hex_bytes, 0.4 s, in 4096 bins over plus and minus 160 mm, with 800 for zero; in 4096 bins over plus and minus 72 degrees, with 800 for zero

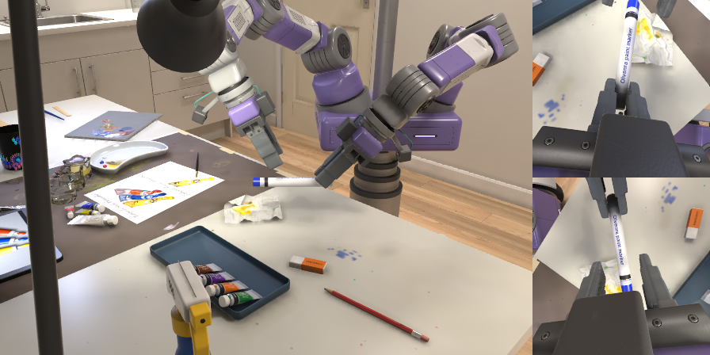R 8 345 856, 47 88 -2, -3 0 -100, 45. L 104 389 853, -67 74 2, 4 0 100, 16. Camera 489, -1 41 91, 100 2 0

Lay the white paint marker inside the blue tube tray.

7AF7F79AF7FB80080C841800800800800800800E07
